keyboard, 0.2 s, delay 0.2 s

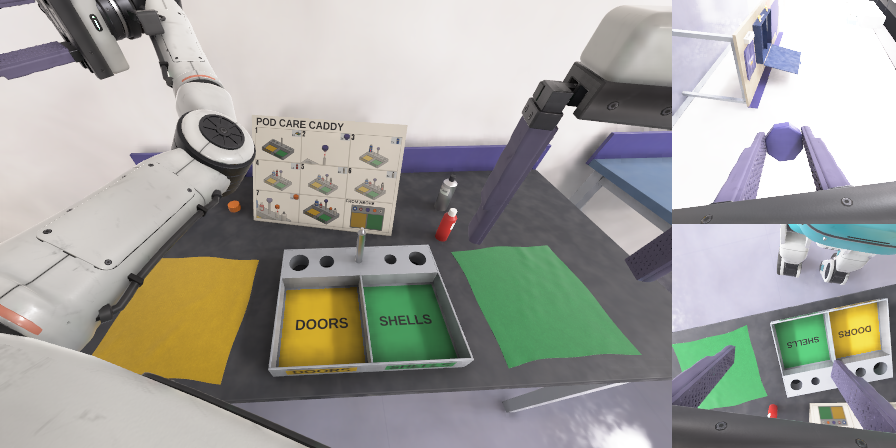R 210 179 145, 0 100 0, -95 0 31, 128. L -424 54 305, -57 9 -82, 17 -96 -22, 46. Base. Head 18 46. Camera 537, 0 72 69, 100 0 0

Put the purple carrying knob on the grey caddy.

L> d23 r25 s12 k3 q4 j6 x10
